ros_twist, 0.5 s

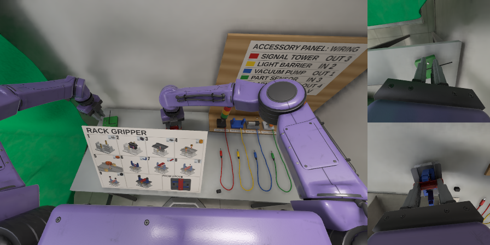R 485 60 924, 0 0 -100, 23 -97 0, 43. L 547 450 903, 0 0 -100, 95 -31 0, 17. Base. Head 1 58. Camera 119 2 1536, 54 1 -84, 3 -100 0

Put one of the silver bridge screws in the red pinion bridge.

right_twist: {linear: {x: -0.005, y: -0.014, z: 0.166}, angular: {x: 0.01, y: -0.06, z: 0.05}}
right_gripper: {position: 0.043}
left_twist: {linear: {x: -0.002, y: -0.010, z: -0.046}, angular: {x: 0.00, y: 0.00, z: -0.02}}
left_gripper: {position: 0.017}
cmd_vel: {linear: {x: 0.000, y: 0.000}, angular: {z: 0.000}}
head: {pan: 0.00, tilt: 0.00}
